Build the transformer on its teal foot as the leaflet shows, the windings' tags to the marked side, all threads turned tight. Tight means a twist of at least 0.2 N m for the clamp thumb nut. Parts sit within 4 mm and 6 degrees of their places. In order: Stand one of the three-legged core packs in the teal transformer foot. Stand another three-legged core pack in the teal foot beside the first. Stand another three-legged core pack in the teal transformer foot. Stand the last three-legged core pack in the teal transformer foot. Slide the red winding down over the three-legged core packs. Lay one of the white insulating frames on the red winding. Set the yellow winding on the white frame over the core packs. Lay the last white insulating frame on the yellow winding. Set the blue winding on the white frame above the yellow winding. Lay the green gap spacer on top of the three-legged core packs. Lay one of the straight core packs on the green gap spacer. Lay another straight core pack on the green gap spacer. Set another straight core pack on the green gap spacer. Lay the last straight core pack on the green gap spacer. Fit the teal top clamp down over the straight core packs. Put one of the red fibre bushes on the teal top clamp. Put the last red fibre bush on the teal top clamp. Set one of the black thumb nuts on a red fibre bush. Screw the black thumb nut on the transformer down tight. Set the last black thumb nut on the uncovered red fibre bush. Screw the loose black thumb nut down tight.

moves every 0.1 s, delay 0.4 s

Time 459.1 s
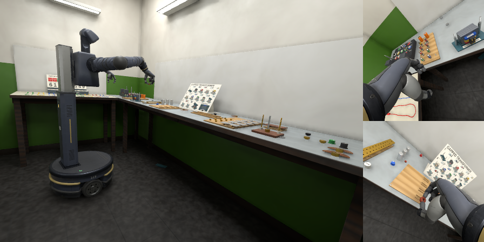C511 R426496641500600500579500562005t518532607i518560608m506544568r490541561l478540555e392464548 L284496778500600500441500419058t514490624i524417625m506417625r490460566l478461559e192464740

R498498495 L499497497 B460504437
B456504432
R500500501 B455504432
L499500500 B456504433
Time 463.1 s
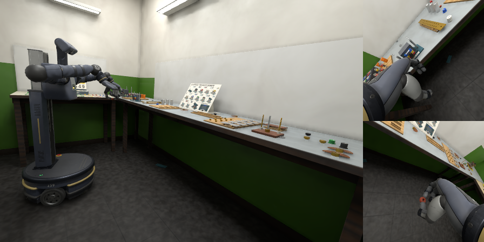C511 R379530548500600500598500518005t517531607i518559608m506544568r490541561l478540555e305496480 L317530735500600500410500456058t515490624i524417625m506417625r490460566l478461559e217496744

R500521500e500521500 L500520500e500521500
R500521500e500521500 L500520500e500521500
R500521500e500521500 L500521500e500521500
R500520500e500521500 L500520500e500521500
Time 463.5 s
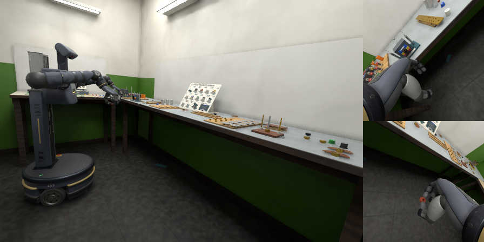C511 R379539548500600500598500518005t518531606i518559608m506544568r490541561l478540555e305505480 L317539735500600500410500456058t514490624i524417625m506417625r490460566l478461559e217505744

R500520500e500521500 L500521500e500521500
R500520500e500521500 L500521500e500521500
R500522500e499521500 L500522500e500521500
R500521500e499521500 L500521500e500521500
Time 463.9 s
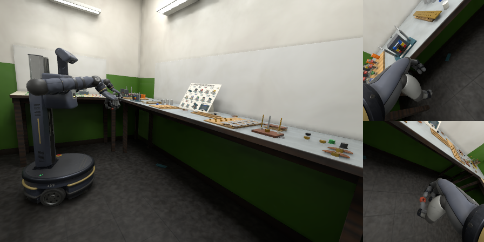C511 R379548548500600500598500518005t518531606i518559608m506544568r490541561l478540555e305514480 L317548735500600500410500456058t515490624i524417625m506417625r490460566l478461559e217514744

R500520500e499521500 L500520500e500521500
R499520500e500521500 L499520500e500521500
R499522500e500521500 L500521500e500521500
R500521500e500521500 L500520500e500521500
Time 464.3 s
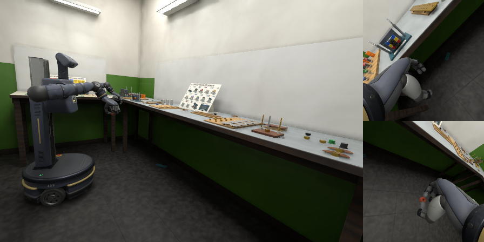C511 R379558548500600500598500518005t518531606i518559608m506544568r490541561l478540555e305523480 L317558735500600500410500456058t514490624i524417625m506417625r490460566l478461559e217523744

R500519499e500521500 L500519499e500521500
R500517500e500521500 L500518500e501521500
R500514500e501519500 L500515500e502521500
R500510500e501514500 L500510500e501515500
